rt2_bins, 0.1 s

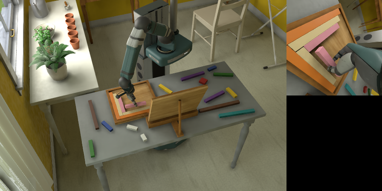R 214 -397 820, 49 14 -86, -83 36 -42, 10, tips 16 30 124, 16 65 126, 6 44 65. Base. Camera 1311 -1060 2216, -58 39 -72, 60 80 -5

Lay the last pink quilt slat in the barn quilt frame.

0 128 128 123 128 128 128 255 128 128 128 128 128 128 128 128 129 128 128 128
